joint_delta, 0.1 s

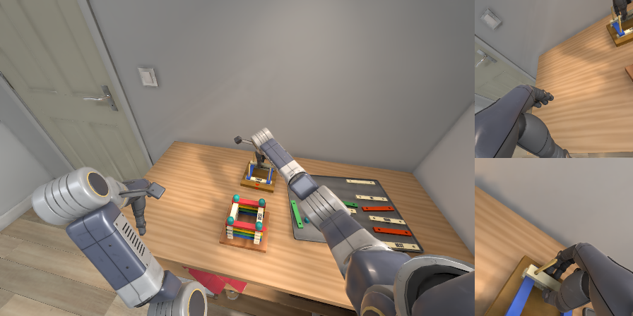R joints 17 64 -46 39 14 -66 46, 728 -289 54, 0 0 -100, 85 -52 0, 24, tips 15 27 125, 24 66 125, 6 66 125, -10 41 65, -21 40 58. L joints -39 45 36 120 -25 -116 -23, 456 143 204, 0 0 -100, -99 12 0, 96, tips 15 12 123, 21 -106 124, 4 -106 125, -13 -107 122, -28 -104 102. Torso joints 535. Base. Camera 117 -22 626, 75 -19 -64, -24 -97 0

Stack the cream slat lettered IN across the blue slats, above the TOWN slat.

R500506502506502490498501t499500500i500500500m500500500r500499501l500499501 B500500500
